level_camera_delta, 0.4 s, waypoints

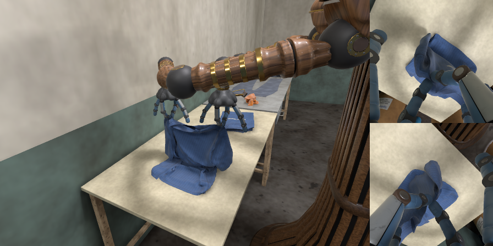R 160 415 933, 0 100 0, -57 0 -82, 0, tips 0 -10 175, 116 0 177, 0 6 171, -116 0 177. L -104 414 1077, 0 100 0, 57 0 82, 0, tips 0 11 174, 116 0 177, 0 -9 173, -116 0 177. Base. Camera 1492, -2 39 92, 100 6 0

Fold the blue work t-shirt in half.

R492461468500500500500t500516488i500500500m500480484r500500500 L489459471500496500500t500484490i500500500m500523483r500500500 B500500500
